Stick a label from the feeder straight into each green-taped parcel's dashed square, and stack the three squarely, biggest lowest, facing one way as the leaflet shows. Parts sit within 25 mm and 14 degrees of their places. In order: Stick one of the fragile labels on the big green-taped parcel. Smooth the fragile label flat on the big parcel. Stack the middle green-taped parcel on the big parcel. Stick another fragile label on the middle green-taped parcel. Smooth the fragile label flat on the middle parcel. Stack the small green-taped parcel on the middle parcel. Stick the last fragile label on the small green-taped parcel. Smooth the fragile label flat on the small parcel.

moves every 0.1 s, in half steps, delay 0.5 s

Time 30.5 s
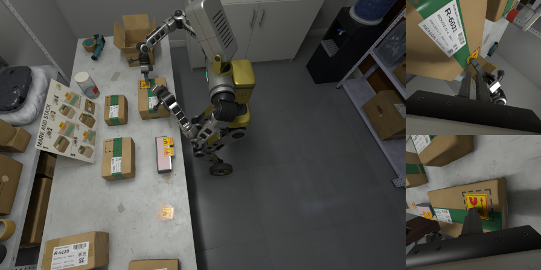C562 R422757477500586449483550585000e475694552 L436741458449546573441420509012e504767385

R500498500
hold
hold
R495498491497498504510 L495500483493504505504
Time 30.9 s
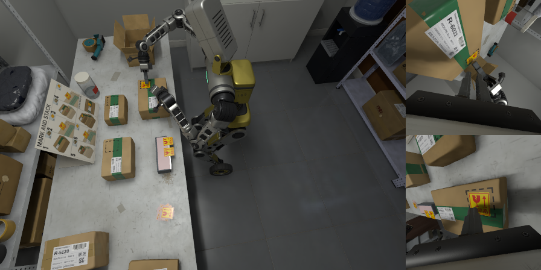C562 R422752477500586449483550585000e475693553 L437740455449546573441420509012e504767383

R491494480497498508514 L488498463486510510513
R485490471496500510500 L481498446482514513500
R482486464494500513509 L476500435477516516508
R482484461492498513500 L474500429474518520500
R482484461492498513509 L474498427474518520508
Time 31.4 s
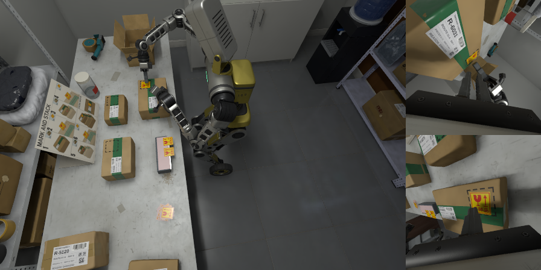C562 R422752477500586449482550584000e475693552 L437740453450547573442419512016e503766382

R480486462493498515500e490492488 L474498427474518520500
R480486460493498515509 L474498427472518520509
R480484460492500513500 L474498427472516520500
R482486461492500513509 L474498427475516518508
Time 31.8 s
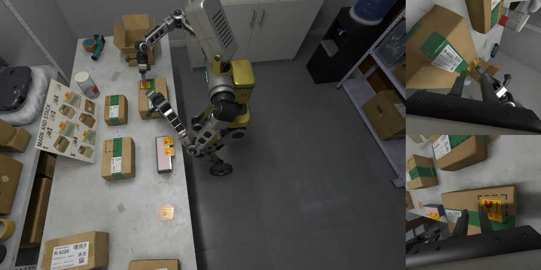C562 R418749469493583445477552582023e473693550 L432740439452553570455417532033e499762369

R482488462494498513500 L474498427475518518500
R482488461494498513510 L472498424472518520509
R483488459492498513500 L472498424472518520500
R483488457492498511512 L473500422475516518511
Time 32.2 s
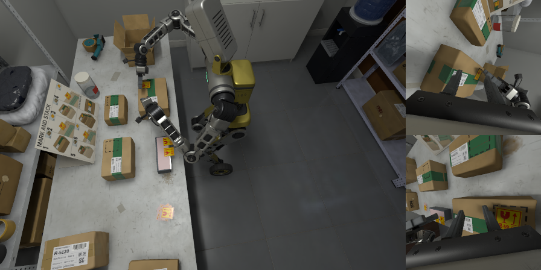C562 R414745460485579440470554579041e470692547 L426739423452559565474420554050e496755356

R480490452494500511500e481490470 L472500414475516518500
R479492446494500511504 L471502406475516518504
R478492436494498511500 L471504398479514517500
R476496429494500511500 L471506394484512513500
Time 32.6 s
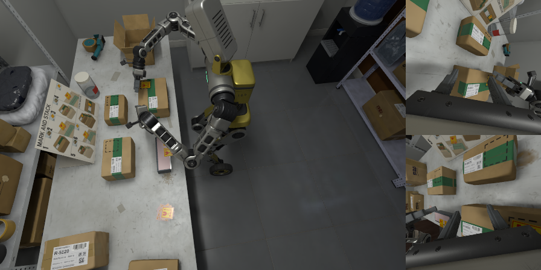C562 R410743451478574436464555575060e466693543 L420739406452565559494430571067e496748346

R475500421494500509500 L474510392486508510500
R476504415497500508500 L478512393491506507500
R478508413e473502422 L480514393495502503500
R478512413500500502500e474506412 L482514393498500502500
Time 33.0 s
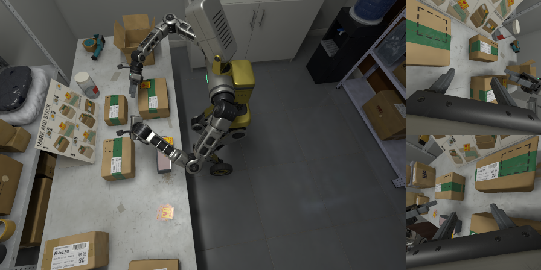C562 R405741439473569432458555572076e461692535 L413739386450568553511444582082e498742338

R479516411e482514414 L482516393
R480518412e488520413 L482518393
R480520413e493526408 L482520393
R481530420 L482528400
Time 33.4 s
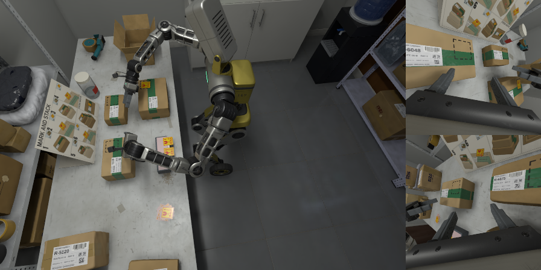C562 R400742420469565431455555571076e454693519 L408742362449569551518451585082e500737333

R486554441 L486554427
R490574464 L493578456
R495570483 L497572481
R497548495 L499548496
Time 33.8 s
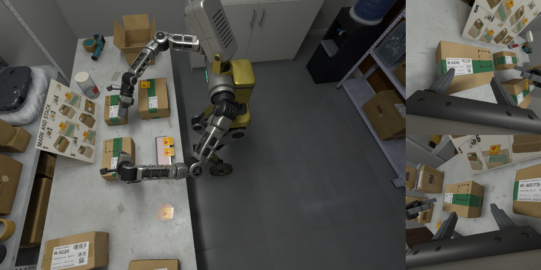C562 R395745401470565431455554571076e451698499 L404746338449569551519451585082e497731331

R500524502 L500524500
hold
hold
hold
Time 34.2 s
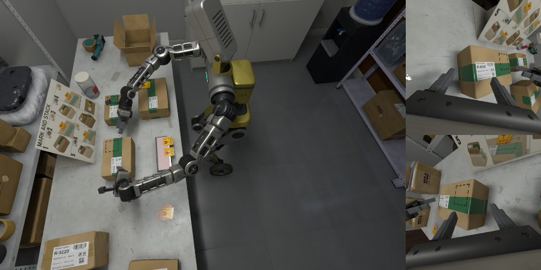C562 R393759391470565431455555571076e453709486 L402759327449569551519451585082e493729333

R500500490 L498500510
R502500476 L496500524
R507500459e511498457 L495500540
R509500447e516500440 L493500552
R509498447 L494500550
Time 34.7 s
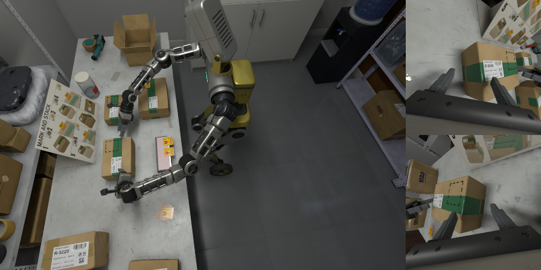C562 R393762391469565431455554571076e453711485 L402762327449569551519451585082e493730334

R507500457 L495500542
R503498468 L495500532
R502500476 L496500524
R505500481 L498500522
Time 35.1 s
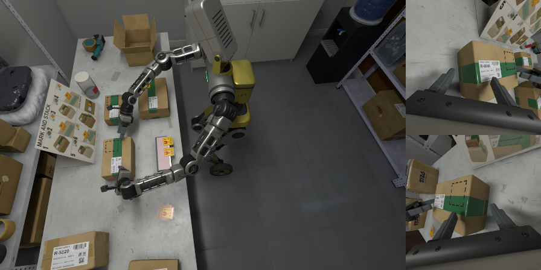C562 R394762385469565431455555571076e456711476 L401762333449569551518451585082e495734335

R509498481
R511488484 L497490518
R511478484 L497480516
R511470484 L499472516
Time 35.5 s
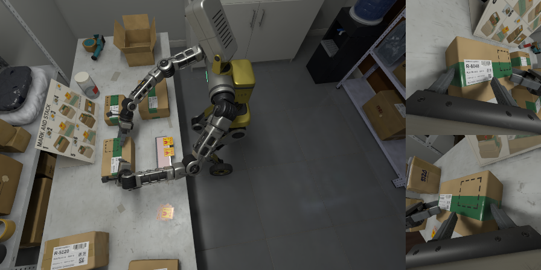C562 R395762377469566431456554572077e460712467 L400762340448570549517452586084e496736335

R511470486 L499472516
R511478486 L499482518
hold
hold
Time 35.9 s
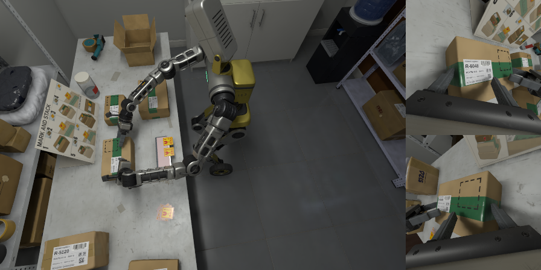C562 R394761377468567433456552573078e459711466 L400761341448571548516453587085e496736335

R512476488 L499482520
R515456494 L502460525
R516426503e480450537 L505430533
R519406509 L507410542
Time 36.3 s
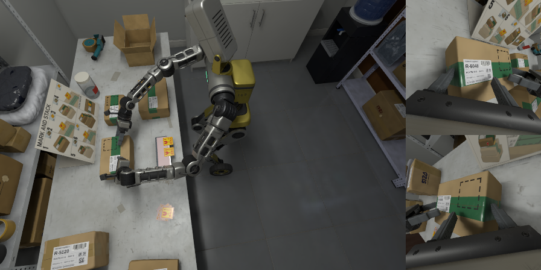C562 R394757377468567433456552573078e459709467 L400757341448571548516453587085e496735334

R526400525 L513404557
R531408542 L520410574
R536428561 L527432594
R542450576e498452609 L531456607
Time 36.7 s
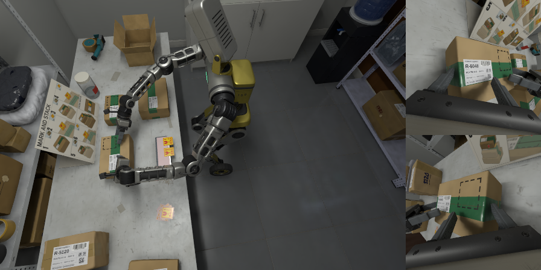C562 R395752378468567433457552573078e456703473 L401752342448571548516453587085e496733333

R545472585e504464608 L533476615
R546486587e512476608 L537488620
R546494587e520488609 L539496620
R546494587e525496604 L537498620
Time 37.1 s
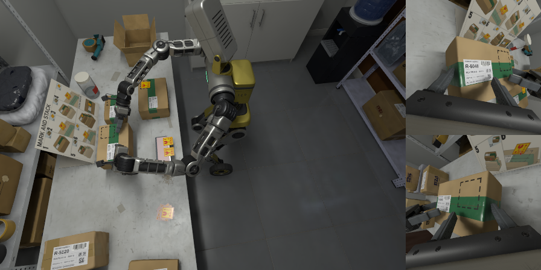C562 R399733388468567433457552573078e452688490 L404732352448571547516453587085e495730332

R546494589e532500599 L537500620
R546494589e540506598 L539498620
R546496587e546514597 L539498620
R544496587e553520594 L539498620506506501500
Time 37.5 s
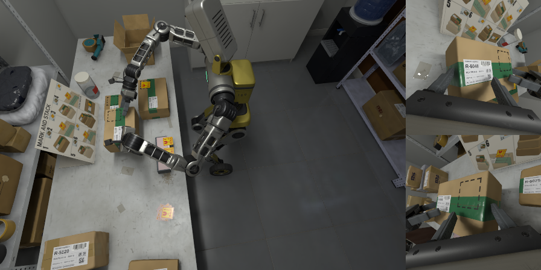C562 R406729410468567433457552573078e455680514 L412728374448571547515454587085e496735335

R544496587e560526589 L539498620
R546496587e569528585 L539498620
R546496587492494501500e577536582 L539498620
R544496587e583536573 L539498620
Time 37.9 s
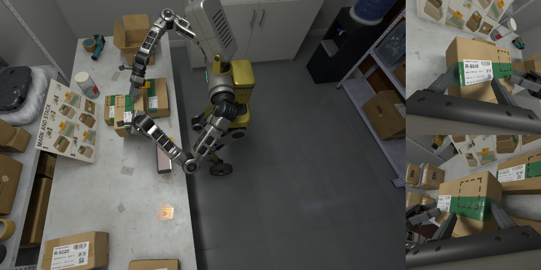C562 R415729433468567433457552573078e464680536 L420729397448571547515454587085e492739341

R543496584 L537498618506506501507
R542496578 L536498610
R533498556 L528496588
R524498528 L520496562
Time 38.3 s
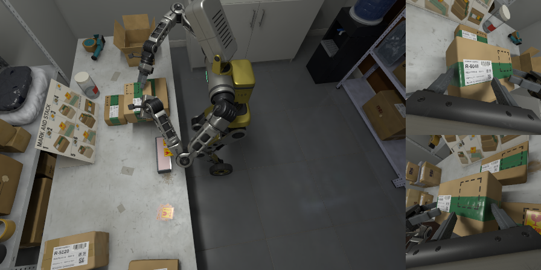C562 R423729455468567433457552573079e480686556 L428729419448571547515454587085e484741352

R515498505 L510498536
R510496490494496499507
L501496516
hold
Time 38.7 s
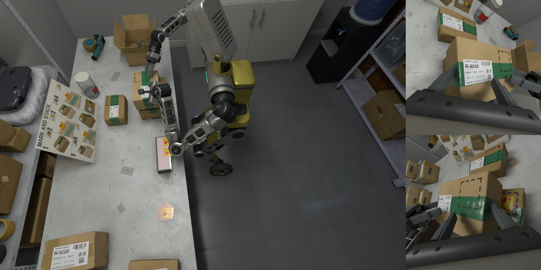C562 R430729477468567433456553573079e498693567 L436730440448571547515454587085e477741366

hold
hold
R509504483 L502504514
R509512483 L502512514
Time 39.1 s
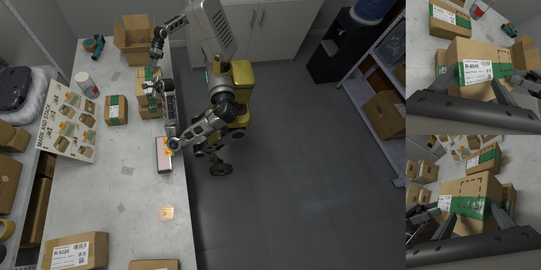C562 R432730481468567433456552573079e501694568 L437730445448571547515454587085e476741369

R509518483 L502518514
R511520484 L504522515
R511520484 L504520515
R509514483 L504514515508508503500
R507506483 L502506514
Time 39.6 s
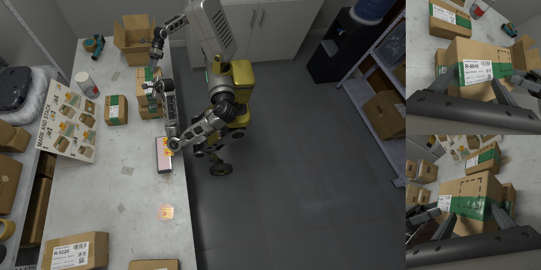C562 R432731481468567433456552573079e501694568 L437731445448571547515454587085e477742368

L501502516506506501500
hold
hold
R507500497 L504500501
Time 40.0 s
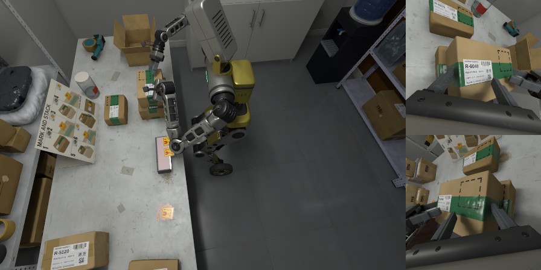C562 R432736481468567433456552573078e501695568 L438736445448571547516454587085e479745366

R504496511 L504496487
R500474522 L504474476
R493450527500500498489 L503452470502500498494
R483440519506502487500 L495444469513502496500
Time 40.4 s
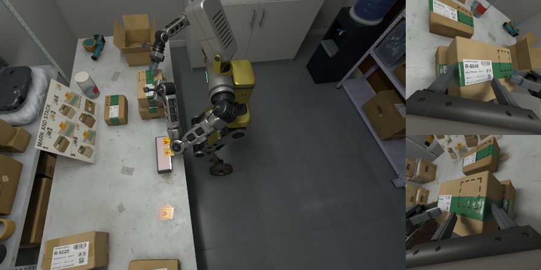C562 R432736481468567433456552573078e501695568 L438736445447571547516454587085e480745366

R474442508512502476474e453460480 L487452467525506494487
R470454497517504470500e436452469 L481468468532508493500
R468466495517504468487 L480480472534508494480
R466474494517504468500 L478488472536506492500
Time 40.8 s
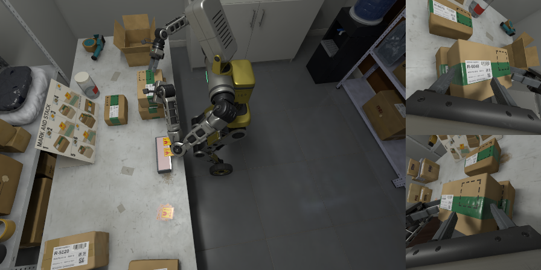C562 R432730485470565431455554571076e504695569 L439730440449569551518450585082e480743363

R467476492517504468491 L478488472536506492492
R473478491515504472500 L483490469536506492500
R479482494512502480500 L488494463536506492491
R490490498506500489500 L497500455534502490500
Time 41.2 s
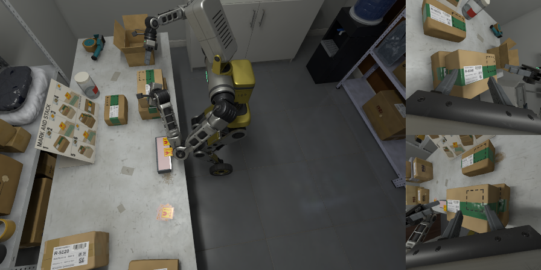C562 R426720485483578439469554578037e491686563 L435722433455558568519432571062e485746357

L507508444532498489496
R500500500 L522520433530494489500
L536530421526492488500
L546538419520488487500
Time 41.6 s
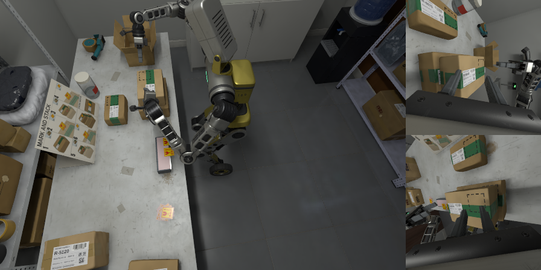C562 R420715484499586449482550584028e479679553 L432720426462540584517414548045e493752355

L552544420514486488496
L558548423508486489500
L559550425506484489500e607512506
L559550427504484489500e601508515
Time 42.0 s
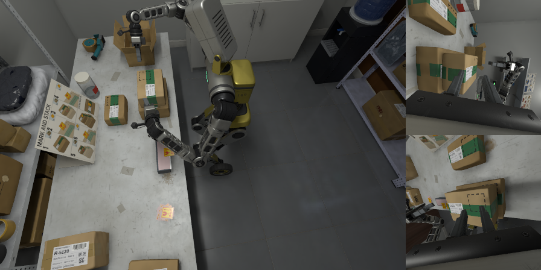C562 R419714484501586449482550585028e478679552 L436724411462523590507404527041e510760351

L561550427504486489496e594500520
L561550425504486489500
L559552425504484489500
L559552427504484489500
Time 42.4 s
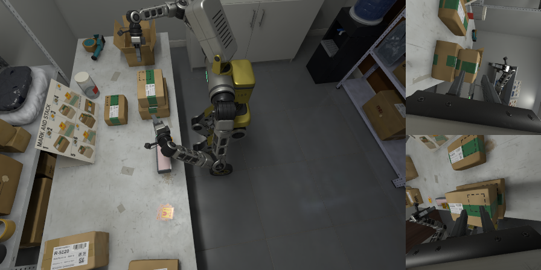C562 R419714484501586449482550585028e478679552 L448734393453519586496402519037e535763350

L559552427504484487496
L559550427504484489500
L556546430504486489500
L541536448504490490500
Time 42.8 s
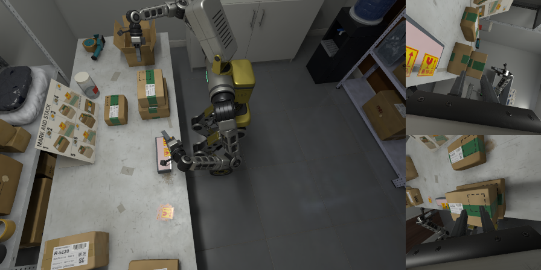C562 R419714484501586449482550585028e478679552 L462745376444520580486402515033e555763355

L526526468503494494500
L513514486
L505504497
hold
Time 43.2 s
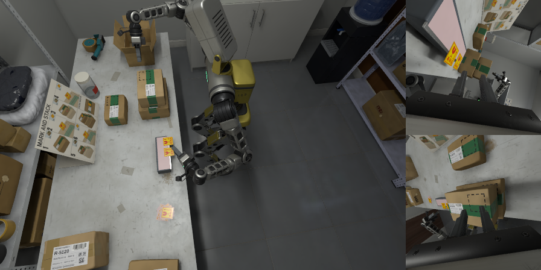C562 R419714484501586449482550585028e478679552 L475756360436523574476403509029e568759360

hold
L493514507
L485530516500500500497
L475546526
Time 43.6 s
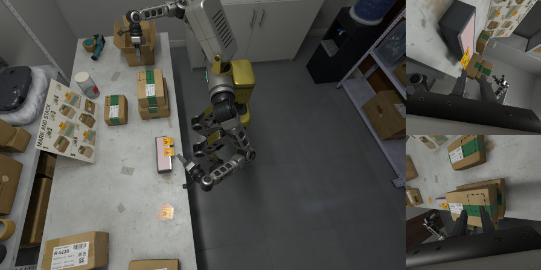C562 R419714484500586449482550585028e478679552 L479759356435523572474404507029e570759361

L468554535
L468544535
L470524533
L475512530
L478504523
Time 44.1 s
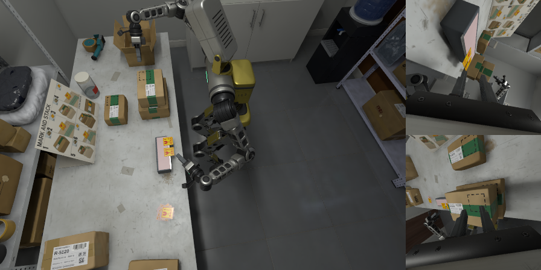C562 R419714484500586449482550585028e478679552 L476763358435523572474404507026e568761363

L488500512
hold
hold
L500500500500500500473
